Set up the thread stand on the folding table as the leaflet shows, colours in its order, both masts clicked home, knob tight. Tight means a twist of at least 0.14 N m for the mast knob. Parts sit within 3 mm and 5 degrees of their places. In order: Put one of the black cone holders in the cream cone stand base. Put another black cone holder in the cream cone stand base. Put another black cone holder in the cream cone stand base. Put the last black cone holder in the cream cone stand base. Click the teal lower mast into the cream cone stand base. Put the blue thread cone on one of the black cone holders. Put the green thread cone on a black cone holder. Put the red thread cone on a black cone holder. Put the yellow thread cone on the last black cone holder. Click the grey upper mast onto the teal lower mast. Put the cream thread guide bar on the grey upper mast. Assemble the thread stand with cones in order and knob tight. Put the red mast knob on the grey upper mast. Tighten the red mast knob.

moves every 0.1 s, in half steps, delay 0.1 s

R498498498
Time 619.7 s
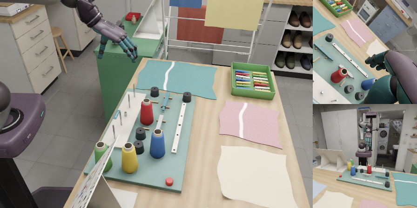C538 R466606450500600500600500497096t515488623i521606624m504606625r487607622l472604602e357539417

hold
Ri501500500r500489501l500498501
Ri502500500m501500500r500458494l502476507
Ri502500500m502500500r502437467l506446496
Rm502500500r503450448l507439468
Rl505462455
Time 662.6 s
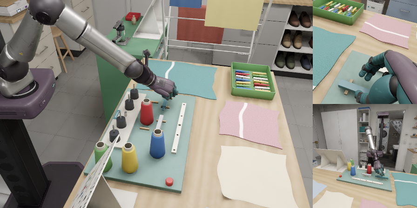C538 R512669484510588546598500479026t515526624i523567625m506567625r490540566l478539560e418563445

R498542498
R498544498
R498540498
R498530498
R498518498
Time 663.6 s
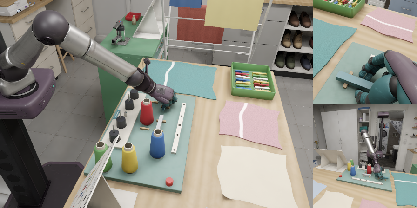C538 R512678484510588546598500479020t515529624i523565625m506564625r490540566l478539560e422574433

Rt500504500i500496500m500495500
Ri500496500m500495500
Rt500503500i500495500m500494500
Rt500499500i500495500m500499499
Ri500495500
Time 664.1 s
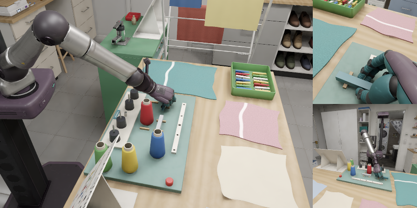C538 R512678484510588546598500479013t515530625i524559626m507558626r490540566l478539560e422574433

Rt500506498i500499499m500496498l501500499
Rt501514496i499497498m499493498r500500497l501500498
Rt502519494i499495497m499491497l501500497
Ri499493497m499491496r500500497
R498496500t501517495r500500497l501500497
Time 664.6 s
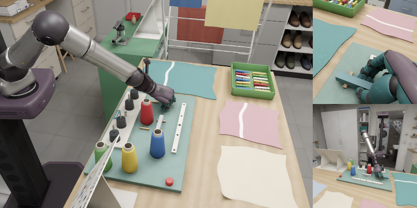C538 R512678484510589546598500479011t516532624i524558625m506558625r490540563l479539557e422574433

R498480500r500500497
R496462498498500500500r500500497l500500498
R487444495492500501500r500500497l500500498
R481432494482500504500
R475428490474500505500r500501497l500501498
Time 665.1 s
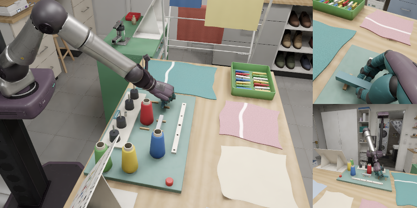C538 R510672483508590542598500480011t515532624i524558625m506558625r490540559l479539554e419564446

R468436485466500505500
R460444480460500506500
R453462477454500507500m500490496r500501499l500501499
R453472477453500509500
R453476477451500509500
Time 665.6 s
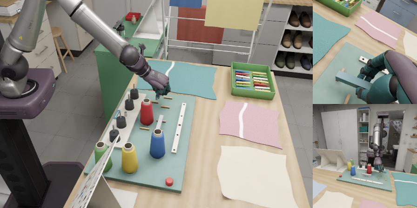C538 R503663479504598518598500480010t516532624i524558625m507558626r490541557l478541552e409554482

R453478477449500509500i498493498r499501499l500501499
R451480477449500509500
R451482477449500509500
R453482477449498509500
R453482477449498509500
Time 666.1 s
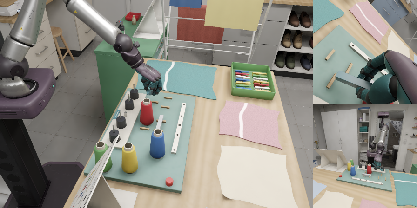C538 R494660474497599485598499480011t516532624i523558625m507557626r490542556l478542551e399559509

R453482477449498509500
R451484477451500509500
R451484477451500509500
R451486477451500509500
R451486475451500509500
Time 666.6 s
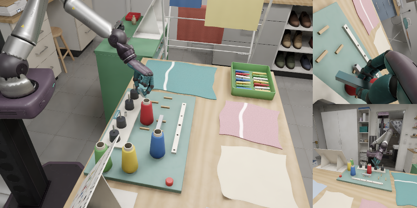C538 R484656468492588453598499481011t516532624i523558625m507557626r490542556l478542551e389571529

R453486477451498509500
R453486475451498509500
R453486475451498509500m498490495r500501500
R451488475451500509500
R453492475453500509500
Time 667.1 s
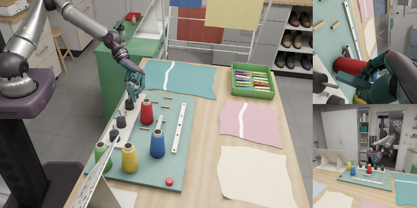C538 R475653463487567427598499482010t516532624i523558625m506557625r490542556l478542551e381589544

R455506476455500509500
R462522480463500508500
R475534486474500505500
R485536491
R493526495
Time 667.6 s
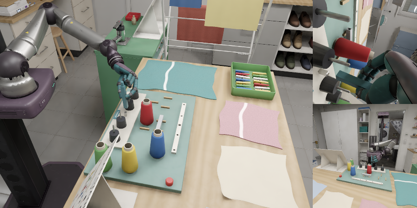C538 R468656459485548413598500483010t516532624i523558625m506557625r490543556l478542551e376607551

R496514496498500500500
hold
hold
R498500498t500516495i499493498m500490495
hold
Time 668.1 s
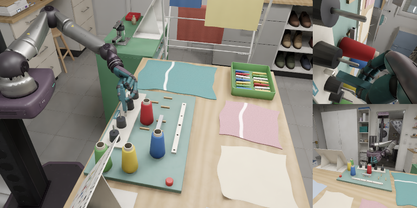C538 R468658459485547413598500483011t516532624i523559625m506557625r490543556l478542551e376609552

hold
hold
hold
R500498496
hold
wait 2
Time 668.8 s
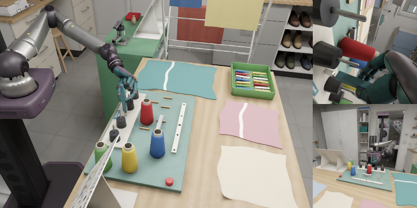C538 R468658458485547413598500483011t516532624i523558625m507557625r490543556l478542551e376609552

R500504498502502504500
R500510498503502506500
R502514498503502506500
R500518498501502506500
R500520498
R498524498
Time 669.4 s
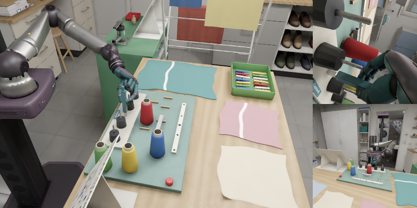C538 R469661459482547414598503481011t515532624i523558625m507557625r490543556l478542551e379608551

R498526498
R498528498
R498524498
R498520498
R498516498t499516495i499494498m499489495
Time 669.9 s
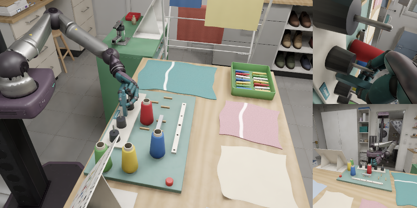C538 R469666458481547414598504481010t515532624i523558625m507557625r490543556l478542551e379612551

R498516498502500500500
R498518498
R498518498
Rt505516495
Rt508516495
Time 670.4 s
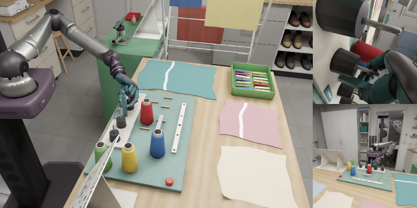C538 R469667459482547414598504481011t509532624i523558625m507557625r490543556l478542551e380613552

hold
Rt509517495m499489494
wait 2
R496496498t509517495
R496484498
R496484498
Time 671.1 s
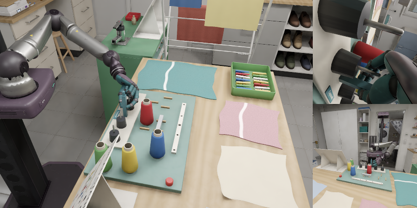C538 R469667459482547414598504481011t512532624i523558625m507557625r490543556l478542551e380612551

R496486498
hold
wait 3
R498498498t502508498i500497499m499494498
Rt499500500i500499500m500499500
R498482498t500498500i500502500m500502500
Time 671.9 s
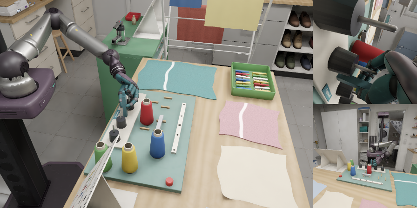C538 R469666458482547414598504481011t516532624i524559625m507558625r490543556l478542551e380611551

R498456498t500496500i499504500m500504500e492474497
R498418496502500500500t500491499i500511499m500511499r500499502l500499501e485448491
R498386496t500493500i500510500m500511500r500497503l501497503
R500366496t499496500i500506500m500507500r500498506l500499504
R501358490504502500500t499498500i500503500m500504500l500499503
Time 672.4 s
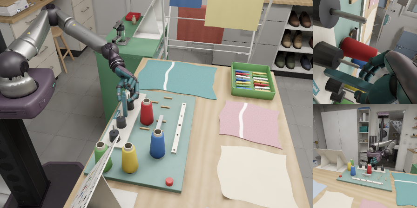C538 R469654458482548414598504481031t516523624i523569625m507569625r490540559l478540553e377601549

R511364473514502497500r500500503l500501504
R523380453523502494500t500498500i500503500m500503500r500500502l501499504
R535416432535502492500r500500502l501499504
R546454419541502490500t500497500i500503500m499503500r500500502
R550488413547502489500r500500502
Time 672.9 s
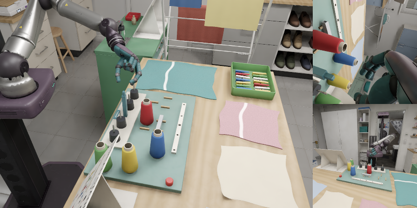C538 R473631452482560422598504481037t515521624i523573625m507573625r490540564l479539559e381576536

R549506411549504487500t500497500i500503500m500503500r500500502
R549516411549504487500
R549520411549502485500t500497500i500503500m500503500
R549522411549502487500t500497500
R549522411549502485500t500496500i500503500m500503500
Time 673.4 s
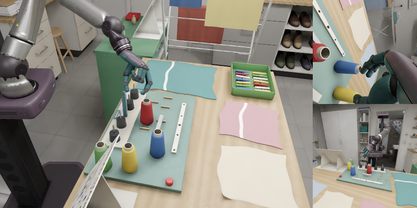C538 R483634435486583446598503479045t515517624i523577625m506577625r490540566l479539560e395557509

R549522411549502485500e554454340
R549522411549502485500t500497500i500503500m500503500e551472344
R549522411549502485500
R549524411549502485500t500497500i500503500m500503500
R546526415547502485500
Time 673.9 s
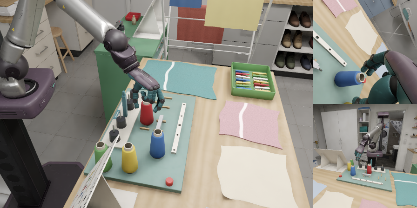C538 R494640419493597476598502478053t515513624i523580625m506581625r490540566l479539560e405551478

R541528424543502488500
R529534445533502491500
R519536466521502494500
R509530485
hold
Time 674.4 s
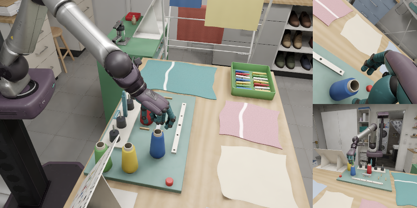C538 R501646408499600499597500477056t515511624i523582625m506583625r490540566l479539560e412555461

hold
hold
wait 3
R496500502
hold
hold
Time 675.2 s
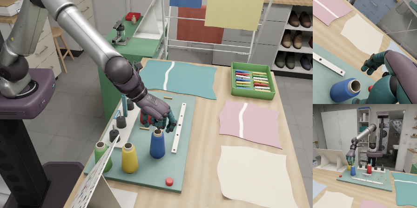C538 R501647407500600500597500477056t515511624i523582625m506583625r490540566l479539560e413556461

R498498500
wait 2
R498516500
R500534500500498500500
R498554500
R498560500
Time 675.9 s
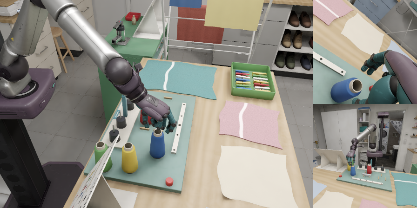C538 R501650408500600500597500477056t515511624i523582625m506583625r490540566l479539560e414557459

R498554500
R498540502
R498524502
hold
hold
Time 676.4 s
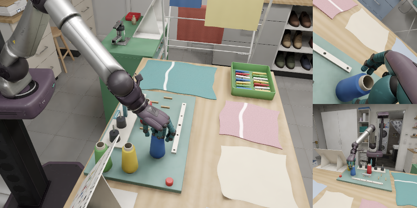C538 R501659408500600500597500478056t515511624i523582625m506583625r490540566l479539560e416559456

Rt500507500i500494500m500494500
Rt500512500i500488500m500488500
Rt500502500i500499500m500498500
Rt501506500i500498500m500498500r500500499l500500499
Rt501512498i500496499m500497499r500500497l500500498
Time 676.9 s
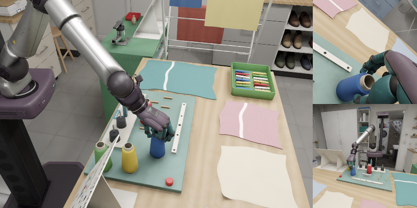C538 R501660408500600500597500478043t515518624i523576625m506576625r490540566l479539560e416559456

Rt502519497i499491499m500492498l501500497
Rt501515497i499492499m500493498r500500497
Rt501516497i499490499m500491498r500500497l501501497
R498496498i499490498r500500497
R498482498r500500497l500500498
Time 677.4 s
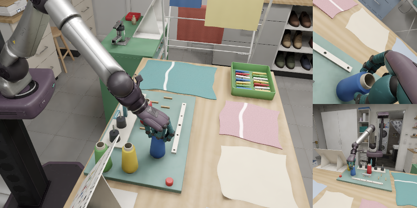C538 R501660408500600500597500478037t515522624i524574625m506574625r490540561l479539556e416559456

R494460501r500501497l500500498
R480432506e471474529
R461412514t501517496r500501498l500501498e449458537
R432414527e426446540
R405426536e405440538
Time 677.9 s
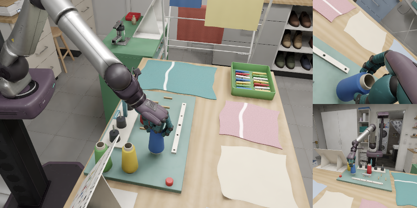C538 R498650409500600500597500478037t515521624i523574625m506574625r490541558l479540553e409553461

R388442541r500501499l500501499
R380452544500502500500
R378456544
R378460544t502517496r499501499l500501499
R384472542
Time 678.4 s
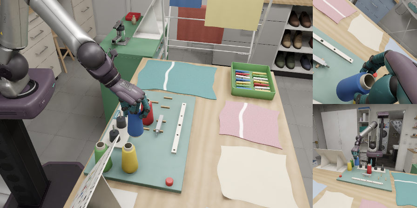C538 R477638417501600500597499477037t515522624i523574625m506574625r490542557l478541551e385542467

R395490539
R426522527
R457550514
R482560506
R494552501
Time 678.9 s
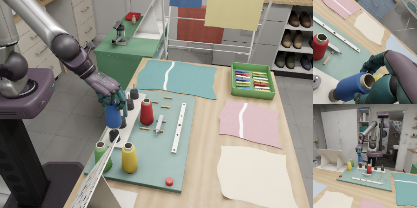C538 R461640424501600500597499477037t515522624i523574625m506574625r490542556l478542551e373539468

R498532498
R498516498
hold
hold
hold
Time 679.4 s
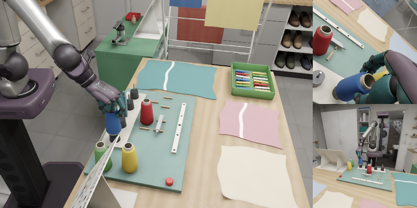C538 R460646423500600500597500477037t515522624i523574625m506574625r490542556l478542551e376540467

hold
R496510500
R496522502500500498500
R496536502
R496542500
R496542498
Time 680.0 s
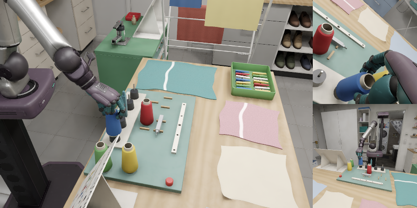C538 R460650424501600500597499477037t515522624i523574625m506574625r490542556l478542551e379540466

R498536498
R498528500
R498522500
hold
hold
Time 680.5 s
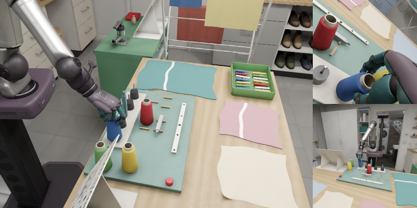C538 R460656424501600500597499477037t515522624i523574625m506574625r490542556l478542551e383541463

hold
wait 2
Rt500509498i500496499m500496499
R498494498t500499500i500499500m500499500
R498478498t500498500i500502500m500502500
R498456496t500496500i500504500m500504500
